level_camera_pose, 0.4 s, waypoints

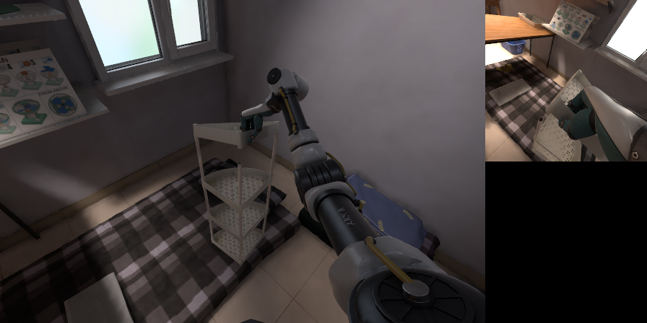R 23 454 623, -16 96 -24, -87 -2 50, 0, tips 16 38 123, 21 50 126, 3 48 124, -13 46 121, -27 47 109. Base. Head -33 41. Camera 1480, 1 67 74, 100 -1 0
R506614406484596476413498550000t500500500i500500500m500500500r500500500l500500500 B500500500 E500500

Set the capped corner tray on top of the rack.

R506615405485597480413496549000t503532483i499479490m501494497r501496498
